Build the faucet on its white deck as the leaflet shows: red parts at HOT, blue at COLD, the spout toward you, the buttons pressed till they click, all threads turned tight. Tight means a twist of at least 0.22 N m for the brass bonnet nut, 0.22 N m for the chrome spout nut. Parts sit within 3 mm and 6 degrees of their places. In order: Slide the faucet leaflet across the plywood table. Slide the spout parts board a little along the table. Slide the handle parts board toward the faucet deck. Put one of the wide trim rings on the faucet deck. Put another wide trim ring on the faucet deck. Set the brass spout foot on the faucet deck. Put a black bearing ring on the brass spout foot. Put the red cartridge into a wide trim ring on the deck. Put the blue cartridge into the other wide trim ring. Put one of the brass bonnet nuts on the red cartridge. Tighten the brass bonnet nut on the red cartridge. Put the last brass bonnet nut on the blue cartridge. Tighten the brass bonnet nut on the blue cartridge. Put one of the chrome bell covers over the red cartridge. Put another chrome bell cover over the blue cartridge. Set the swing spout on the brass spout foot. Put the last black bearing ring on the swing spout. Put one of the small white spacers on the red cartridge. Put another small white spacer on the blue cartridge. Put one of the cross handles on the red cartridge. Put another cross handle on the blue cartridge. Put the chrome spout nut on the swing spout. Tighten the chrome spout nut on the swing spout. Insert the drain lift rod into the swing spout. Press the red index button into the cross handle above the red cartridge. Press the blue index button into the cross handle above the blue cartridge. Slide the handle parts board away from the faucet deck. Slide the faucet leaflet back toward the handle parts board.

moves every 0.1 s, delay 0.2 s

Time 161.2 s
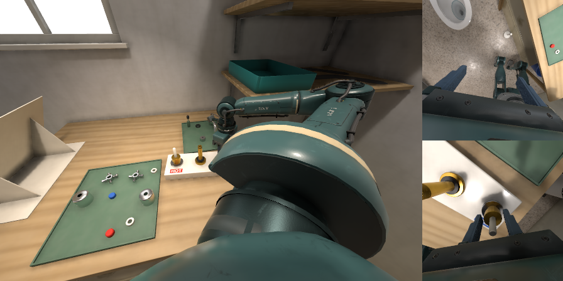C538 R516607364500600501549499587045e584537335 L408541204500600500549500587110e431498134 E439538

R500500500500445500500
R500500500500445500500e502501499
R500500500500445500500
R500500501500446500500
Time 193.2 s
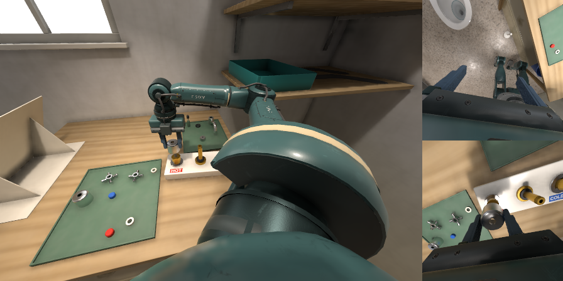C538 R465592358499600501600501505046e540546360 L408541204500600500549500587110e431498134 E439538

R500511500
R500505500
hold
hold
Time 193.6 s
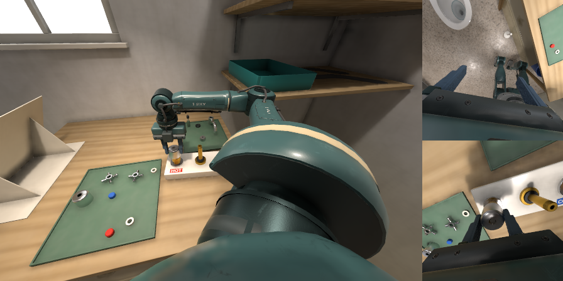C538 R465599358499600501600501505046e540548360 L408541204500600500549500587110e431498134 E439538

hold
R500510500
R500520500e500500500
R500523499
R499523500
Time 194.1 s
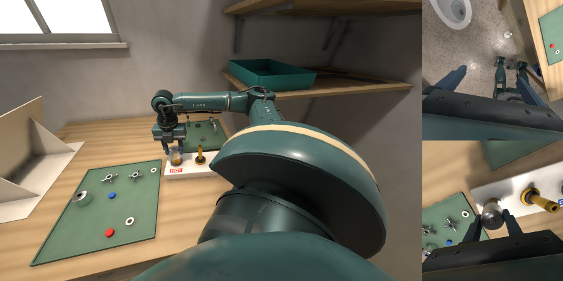C538 R465600358499600502600501505046e540548360 L408541204500600500549500587110e431498134 E439538

R500510499
hold
hold
hold
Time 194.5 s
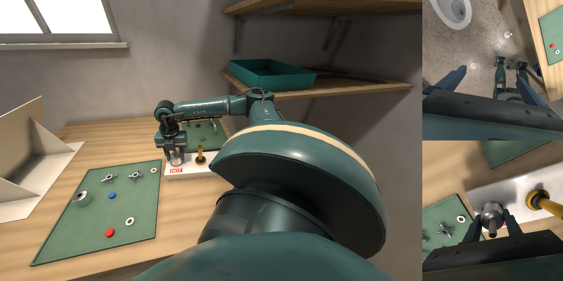C538 R465608358499600501600501505045e540549360 L408541204500600500549500587110e431498134 E439538

R500500500500500500510
hold
hold
hold
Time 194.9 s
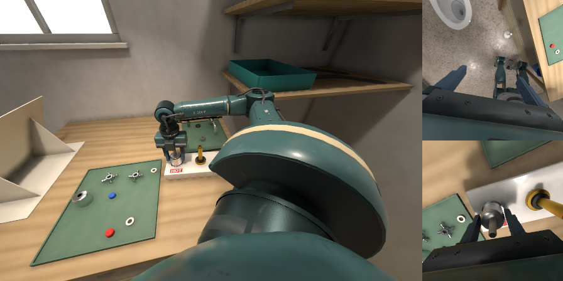C538 R465608358499600502600501505055e540549360 L408541204500600500549500587110e431498134 E439538

R500492500
R500478500
R498465499500499500500
R494457497500498500500
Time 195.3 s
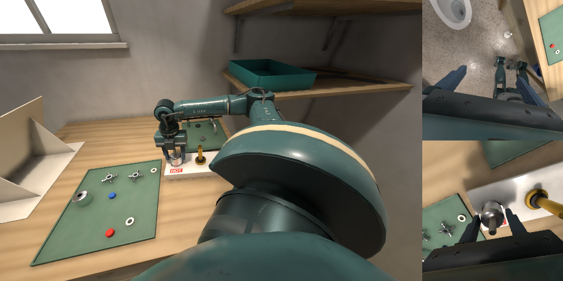C538 R465606358499600502600501505055e540549359 L408541204500600500549500587110e431498134 E439538

R483464491500494500504
R467483483500489499500
R457499478500486499500
R454507477500485500500
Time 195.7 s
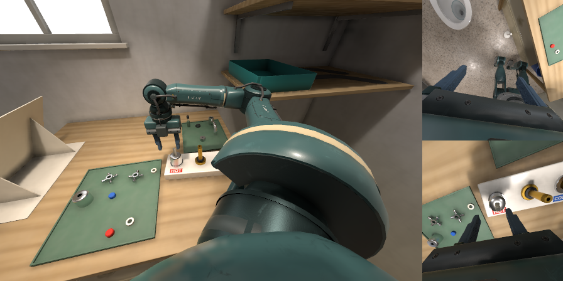C538 R460590355499600502599501511059e536546360 L408541204500600500549500587110e431498134 E439538

R456509477499485500500e455502497
R456510476499486500500
R455510477500486501500
R455511477500485501500
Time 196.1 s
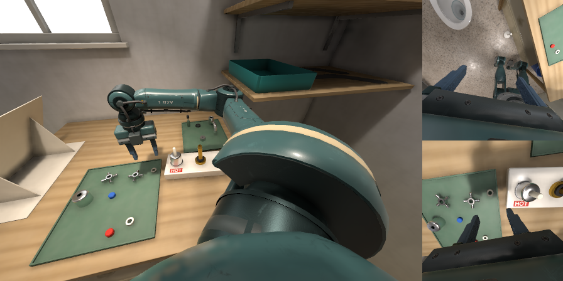C538 R440592345500600501594500533059e516547360 L408540204500600500549500587110e431497134 E439538

R456510477500485500500
R456510476500485500500
R455510477500485501500
R455510477500485501500
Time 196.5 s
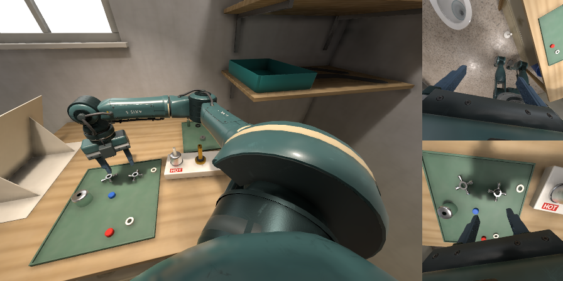C538 R421597335500600500585500553059e496549355 L408540204500600500549500587110e432498134 E439538

R456510477500486500500
R456511477500486501500
R460513480500487501500
R469516485501490501500
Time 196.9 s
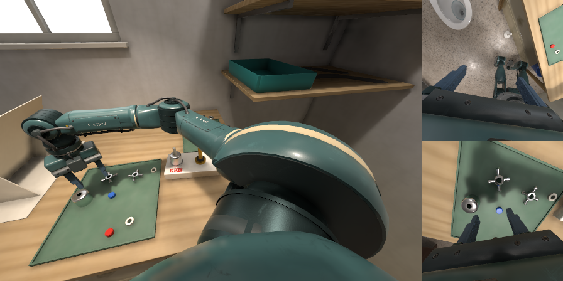C538 R401601325500600500571500571059e477550343 L408540204500600500549500587110e432498134 E439538

R480514490501493501500
hold
hold
R500500501
